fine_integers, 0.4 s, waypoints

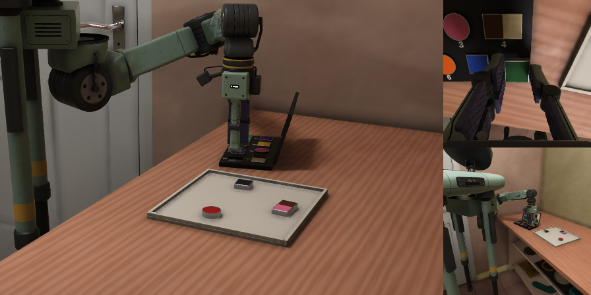R 551 -189 879, 1 -1 -100, -34 -94 1, 29. Base. Camera 297 -1476 1276, 16 94 -30, 99 -16 2
55094,-18851,87857,30881,-5342,128,2906,0,0,0

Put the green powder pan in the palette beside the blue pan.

55059,-17831,86057,30908,-5316,128,1947,2,-2,2
